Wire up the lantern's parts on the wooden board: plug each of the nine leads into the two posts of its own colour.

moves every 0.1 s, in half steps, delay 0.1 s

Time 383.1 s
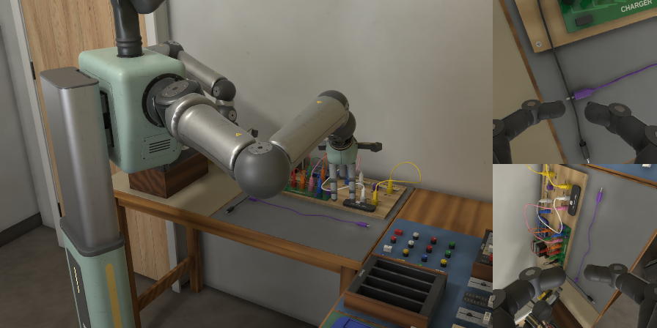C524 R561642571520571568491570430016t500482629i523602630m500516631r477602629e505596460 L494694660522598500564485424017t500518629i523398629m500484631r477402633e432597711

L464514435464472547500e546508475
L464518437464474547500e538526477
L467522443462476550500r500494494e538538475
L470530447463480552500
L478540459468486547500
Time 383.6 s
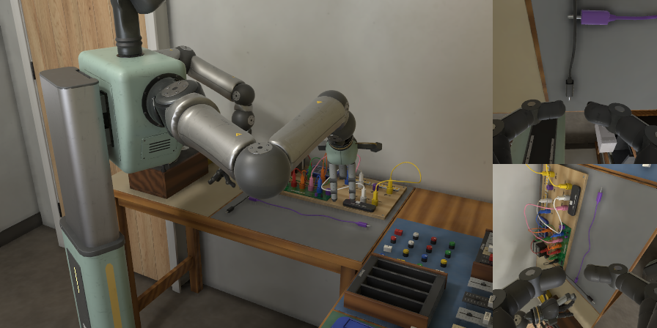C524 R561642571520571568491570430016t500482629i523602630m500516631r477602629e505596460 L484700643480593468584499446017t500518629i523398629m500484631r477401633e442604705

L485546472476492535500r500496496
L489540486487496519500
L493530497
L496514501
hold
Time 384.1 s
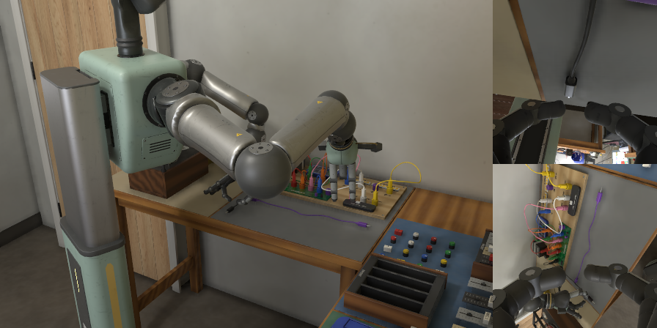C524 R561642571520571568491570430016t500482629i523602630m500516631r477602629e505596460 L482709639466584457586508449017t500518629i523398629m500484631r477402633e447612699

Lr500496496
hold
L498500502
L494504501500502500500
L490506500500504500500r500496496
L488508500500506500500
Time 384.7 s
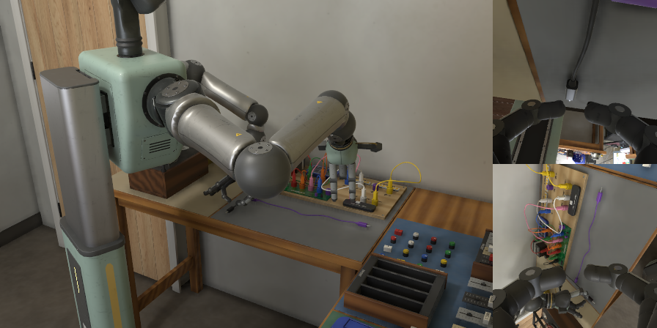C524 R561642571520571568491570430016t500482629i523602630m500516631r477602629e505596460 L481709639466584458585508448017t500518629i523398629m500484631r477402633e447612699

L490508500500506500500
L492508499
L494508501r500496496
L496508501r500494494
L498510500
